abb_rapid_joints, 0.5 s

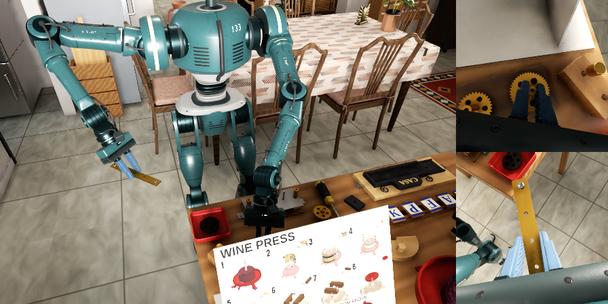R joints 3 105 -42 125 -81 21 -29, 339 -351 147, 35 36 -86, 71 -70 -1, 24. L joints 68 -4 -99 34 64 -35 -148, 664 -28 46, 53 -22 -82, -38 -93 0, 11. Torso joints 438. Base. Camera 1154 -261 816, -76 21 -61, 28 96 -1
T_ROB_R: MoveAbsJ [3.2,105.0,-41.7,124.8,-80.5,21.4,-29.0], vmax, fine, tool0;
T_ROB_R: g_MoveTo 23.7;
T_ROB_L: MoveAbsJ [67.7,-4.2,-99.3,34.2,64.3,-35.5,-148.4], vmax, fine, tool0;
T_ROB_L: g_MoveTo 10.6;
Set_torso [437.8];
Set_base [0.0,0.0,0.0];

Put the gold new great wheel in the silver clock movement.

T_ROB_R: MoveAbsJ [3.2,105.2,-41.7,124.9,-80.5,21.4,-28.9], vmax, fine, tool0;
T_ROB_R: g_MoveTo 0.8;
T_ROB_L: MoveAbsJ [77.1,4.9,-101.6,54.7,62.3,-43.4,-136.9], vmax, fine, tool0;
T_ROB_L: g_MoveTo 0.0;
Set_base [0.1,-0.1,0.0];
